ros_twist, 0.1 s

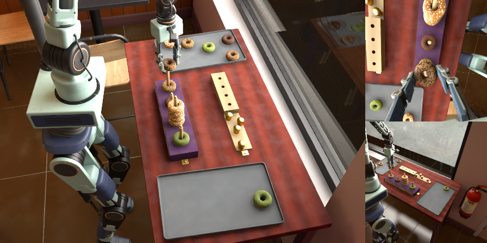R 336 155 195, 0 -1 -100, -86 -51 0, 51. Base. Camera 359 -908 1113, 2 64 -76, 100 -4 -1

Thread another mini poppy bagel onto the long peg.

twist: {linear: {x: -0.021, y: 0.068, z: -0.026}, angular: {x: 0.00, y: 0.00, z: 0.00}}
gripper: {position: 0.050}
cmd_vel: {linear: {x: 0.000, y: 0.000}, angular: {z: 0.00}}
